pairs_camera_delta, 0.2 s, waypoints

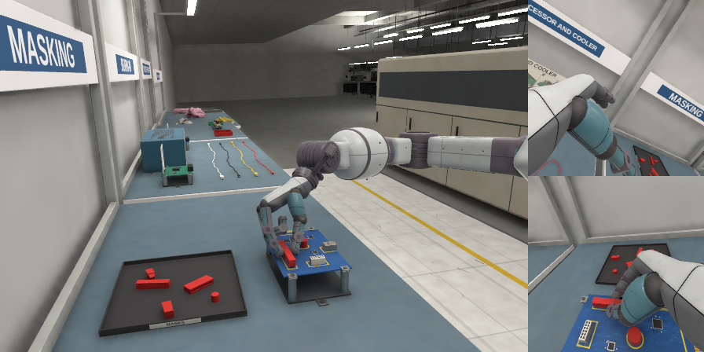R 46 151 815, 11 90 -42, -99 6 -13, 2, tips 23 42 153, 24 74 155, 9 56 81. L 250 2 258, -58 16 80, 81 9 58, 119, tips 21 13 152, 30 -130 154, 6 -130 154. Base. Camera 434, -3 -97 -26

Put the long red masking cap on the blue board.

R: position x=+0 y=+1 z=+0 grip=+2 thumb thumb_x=+0 thumb_y=-1 thumb_z=+0 index index_x=+0 index_y=+1 index_z=+0 middle middle_x=+0 middle_y=+0 middle_z=+0 | L: position x=+0 y=+0 z=+0
